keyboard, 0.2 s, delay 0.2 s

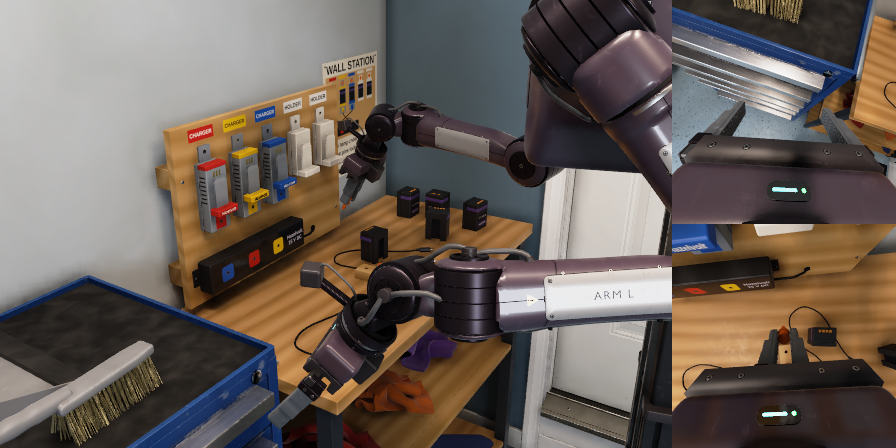R 15 527 1472, -37 89 26, 58 0 82, 16. L -59 501 701, -60 76 23, 34 -1 94, 110. Base. Camera 719, -1 37 93, 100 3 0

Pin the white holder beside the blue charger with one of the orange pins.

R> a11 r32 w10 i4 j7 x16
